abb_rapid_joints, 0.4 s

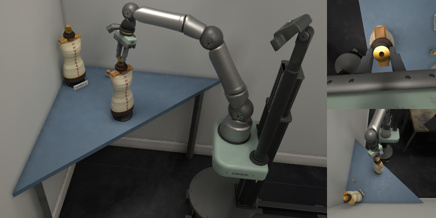R joints 17 25 3 66 11 82 -58, 618 -104 371, 19 18 -97, 68 -73 0, 33. Torso joints 392. Base. Camera 352 1249 1364, 3 -72 -69, -99 -9 6
MoveAbsJ [16.9,24.9,3.0,65.6,11.5,81.5,-57.9], vmax, fine, tool0;
g_MoveTo 32.7;
Set_torso [392.1];
Set_base [0.0,0.0,0.0];

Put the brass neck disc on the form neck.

MoveAbsJ [17.0,24.6,3.1,68.3,11.6,79.1,-58.4], vmax, fine, tool0;
g_MoveTo 29.9;
Set_base [-0.2,0.0,0.0];
